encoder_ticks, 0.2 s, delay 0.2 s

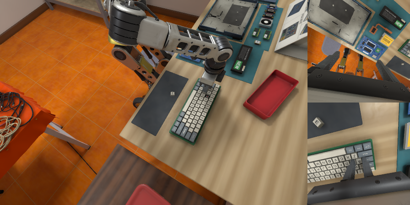R joints -54 121 31 93 -72 64 38, 442 -396 859, 0 0 -100, 29 96 0, 21. L joints 118 10 -90 83 -63 98 -105, 403 -14 1090, 0 0 -100, 0 -100 0, 110. Torso joints 354. Base. Camera 363 -791 1424, -20 43 -88, 97 23 -11
1436,3427,2404,3109,1234,2774,2476,21,3394,2163,1027,2989,1333,3168,849,110,354,0,0,2048

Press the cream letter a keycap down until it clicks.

1445,3427,2405,3110,1236,2783,2475,0,3394,2163,1027,2988,1333,3168,849,110,354,0,0,2048
